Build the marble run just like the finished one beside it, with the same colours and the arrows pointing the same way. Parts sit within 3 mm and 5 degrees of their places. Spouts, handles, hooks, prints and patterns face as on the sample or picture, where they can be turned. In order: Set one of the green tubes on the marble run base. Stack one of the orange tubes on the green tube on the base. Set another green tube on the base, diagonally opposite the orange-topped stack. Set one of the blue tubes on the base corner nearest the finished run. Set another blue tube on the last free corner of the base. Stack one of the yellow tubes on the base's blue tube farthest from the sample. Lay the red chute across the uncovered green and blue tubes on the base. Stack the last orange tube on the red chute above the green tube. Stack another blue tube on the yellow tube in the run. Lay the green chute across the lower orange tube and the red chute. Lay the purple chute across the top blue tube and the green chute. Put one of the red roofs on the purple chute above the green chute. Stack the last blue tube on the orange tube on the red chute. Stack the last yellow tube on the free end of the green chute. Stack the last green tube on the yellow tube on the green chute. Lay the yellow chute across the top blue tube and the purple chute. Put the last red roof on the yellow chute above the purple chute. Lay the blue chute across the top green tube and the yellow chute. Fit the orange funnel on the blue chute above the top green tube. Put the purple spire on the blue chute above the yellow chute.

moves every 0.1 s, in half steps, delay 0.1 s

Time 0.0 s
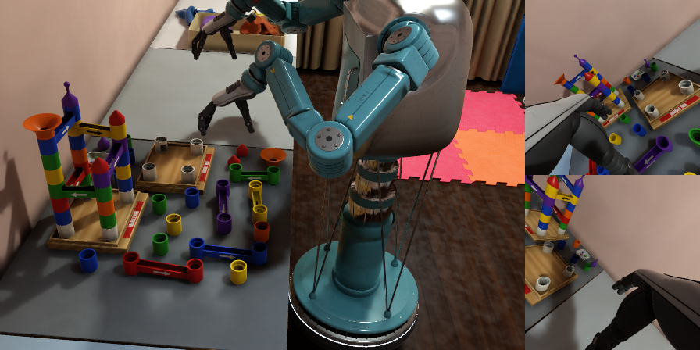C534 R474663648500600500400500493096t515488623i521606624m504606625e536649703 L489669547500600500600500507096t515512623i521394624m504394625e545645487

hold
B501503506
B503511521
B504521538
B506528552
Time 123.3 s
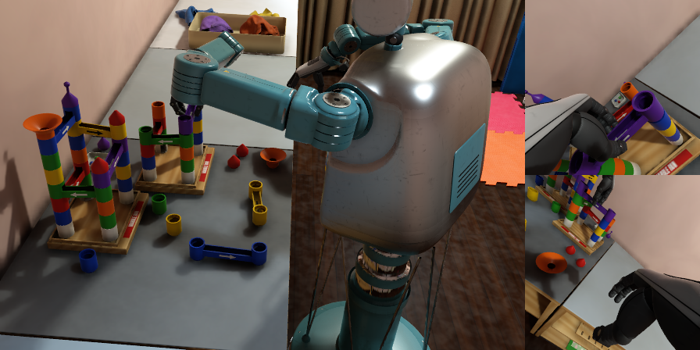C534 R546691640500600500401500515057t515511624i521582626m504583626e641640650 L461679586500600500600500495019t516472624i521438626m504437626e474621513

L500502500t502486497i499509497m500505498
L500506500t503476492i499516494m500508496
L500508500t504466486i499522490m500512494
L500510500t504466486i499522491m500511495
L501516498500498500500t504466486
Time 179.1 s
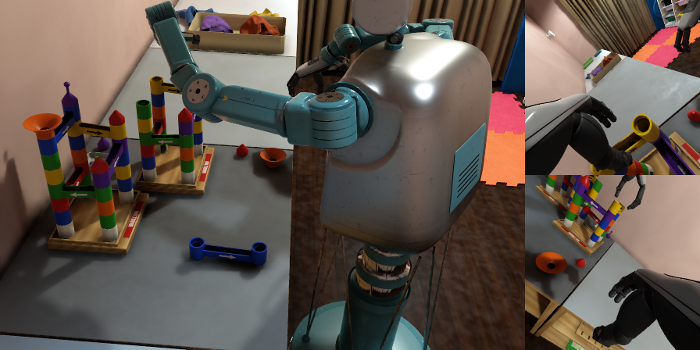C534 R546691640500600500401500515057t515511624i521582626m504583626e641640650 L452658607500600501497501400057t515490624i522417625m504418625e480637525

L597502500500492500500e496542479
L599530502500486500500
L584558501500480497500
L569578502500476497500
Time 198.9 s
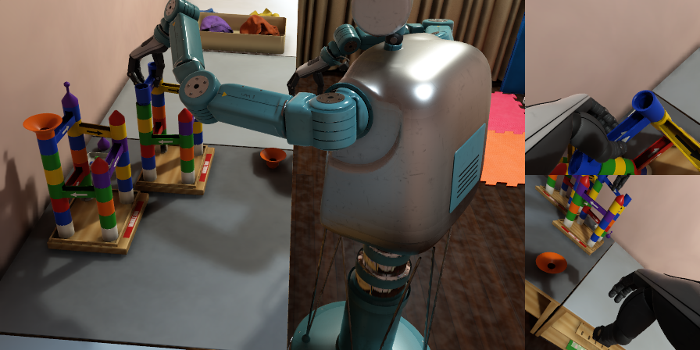C534 R546691640500600500401500515057t515511624i521582626m504583626e641640650 L433659588501600498600498496020t515473624i521439626m504438625e478636522

L500508500t502481495i499514494m500504498
L500510500t503471490i499521491m500508497
L500512500t504466487i499524489m500510496
L500518500i499525489
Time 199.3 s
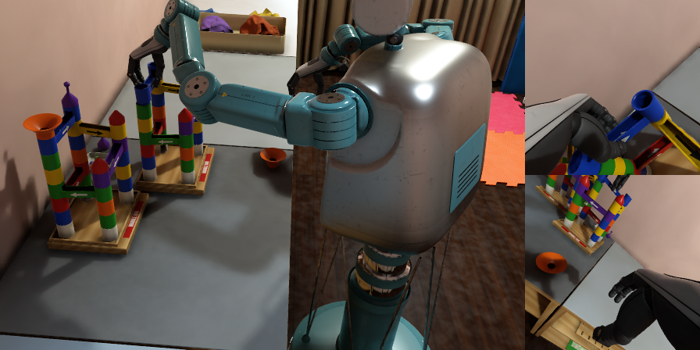C534 R546691640500600500401500515057t515511624i521582626m504583626e641640650 L433659588501600498600499496018t515472624i520440626m504438625e478636522

L500524500
L501522498
L502526497
L502532497
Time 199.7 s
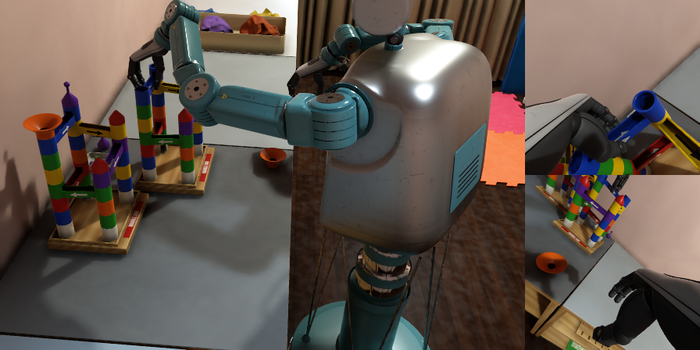C534 R546691640500600500401500515057t515511624i521582626m504583626e641640650 L433661588501600499600499496018t515473625i523441626m504439625e478637522

L503532500t504466486i497522490m501510496
hold
hold
hold
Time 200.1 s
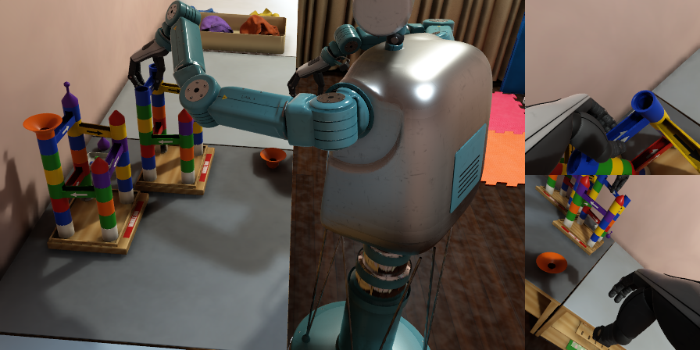C534 R546691640500600500401500515057t515511624i521582626m504583626e641640650 L433661588500600500600500496017t513472624i517440625m504439625e478638521

hold
L500516497t503482495i503513496m500505498
L500504500t499500500i500501500m500501500
L499502502t500501500i499499500m500499500
Lt500501500i498498500m500499500
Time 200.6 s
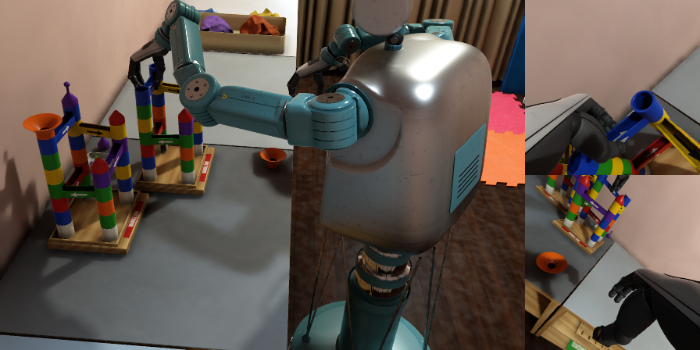C534 R546691640500600500401500515057t515511624i521582626m504583626e641640650 L433661588501600499600499496019t513473624i518439626m504438625e478637522

Lt500501500m500498500
Lt500502500i499498500m500497500
L500500500t501507500i501491500m500492500
L500496500t502501500i501496500m500497500
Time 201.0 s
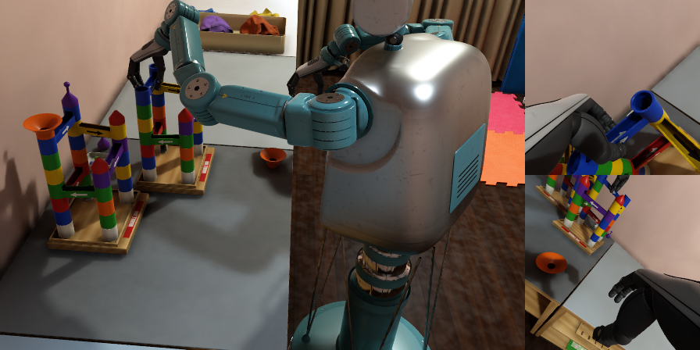C534 R546691640500600500401500515057t515511624i521582626m504583626e641640650 L433661588502600498600498496025t513476624i516436626m504435625e478637522

L500476500t502505500i503492500m500493500
L504456498t501508500i502490500m500490500e498468506
L524442495t501514500i503485500m500485500e496466502
L546442492t500516500i502483500m500483500
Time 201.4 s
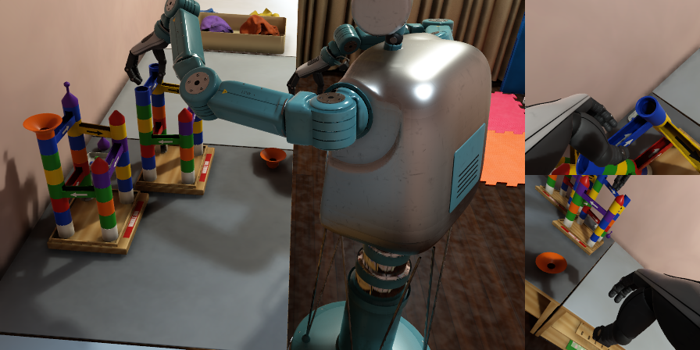C534 R546691640500600500401500515057t515511624i521582626m504583626e641640650 L434655588502600498600498496043t515483624i519425626m504425625e478634523

L574464488500504500500t500518500i502482500m500483500
L595486486500508500500t501515501i501482500m500482500e486502472
L605508486500514500500t500516498i501487499m500482499e480490460
L607520488498522499500i500490498m500488500e480484460
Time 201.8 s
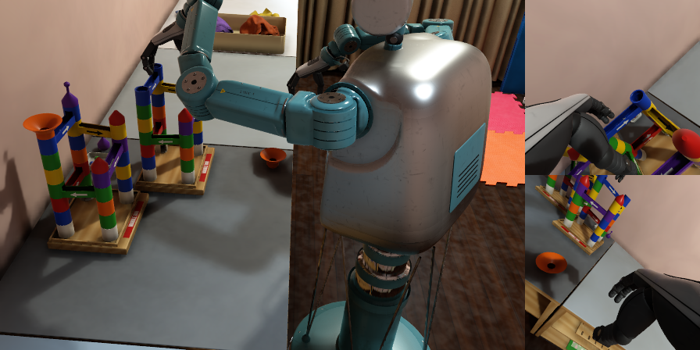C534 R546691640500600500401500515057t515511624i521582626m504583626e641640650 L451648586501600499600499492087t515504625i521401626m504403626e477633520

L607532490500528497500t500506498e484486465
L605540496500532497500e489482474
L602544501500534497500e493478482
L598552509500536497500e498474493
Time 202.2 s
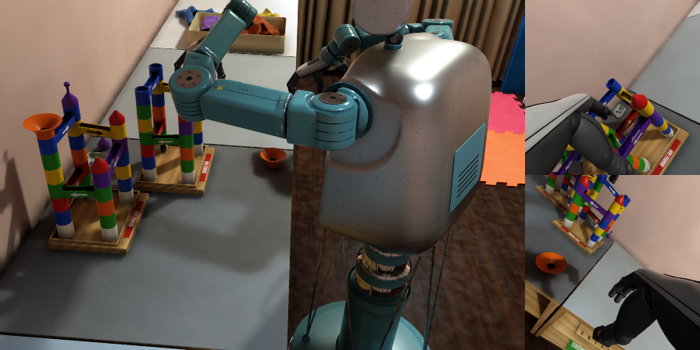C534 R546691640500600500401500515057t515511624i521582626m504583626e641640650 L473655584500600499596500472096t515512623i521396625m504394626e473629513

L593558512500538497500e500476500
L590562517501538498500e504498511
L586566522501538498500e507522520
L582570524501538498500
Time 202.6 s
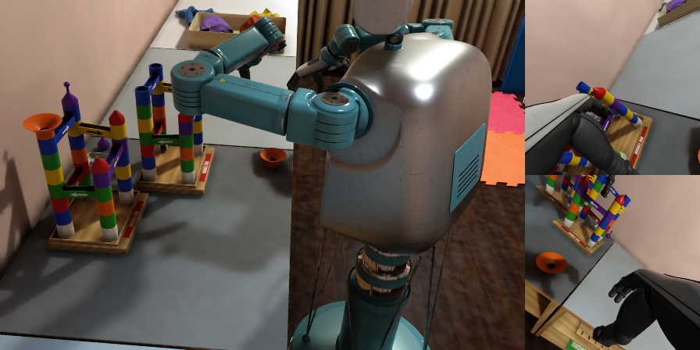C534 R546691640500600500401500515057t515511624i521582626m504583626e641640650 L492667587500600499585500447096t515512623i521396625m504394626e473626513

L578574526501536498500
L572576527501534498500
L568580529501534498500
L563584530501532498500
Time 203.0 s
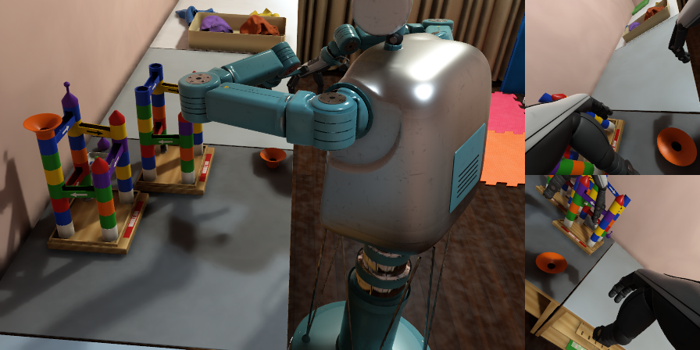C534 R546691640500600500401500515057t515511624i521582626m504583626e641640650 L508683593500600499568499427096t515512623i521396625m504394626e476634519

L557590528501530498500
L548592523503526500500
L532584514502522501500
L518570509500516500500
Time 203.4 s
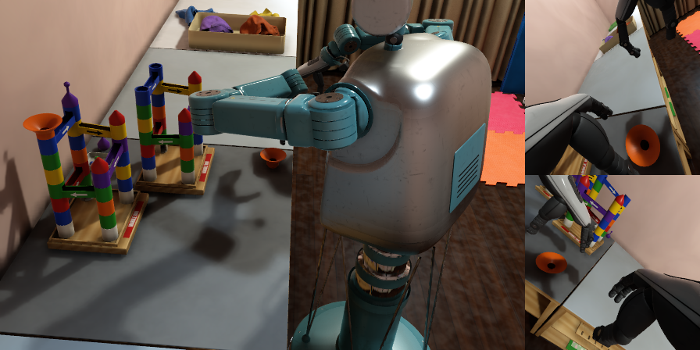C534 R546691640500600500401500515057t515511624i521582626m504583626e641640650 L520702598500600500551500414096t515512623i521396625m504394626e481646524

L509550504501510498500
L503534502501506498500
L500520500
L500510500500502500500
